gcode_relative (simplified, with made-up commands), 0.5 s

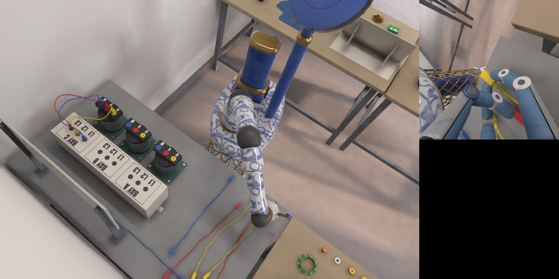R 380 339 53, -60 23 -77, 72 -27 -64, 20, tips 0 28 101, 14 3 148, -11 2 146. Base. Camera 963 143 1488, -47 -13 -87, -42 91 8

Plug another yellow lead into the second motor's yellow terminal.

G91 G1 X-15.2 Y-87.0 Z79.6 A0.8 B3.3 C9.2 S4.5
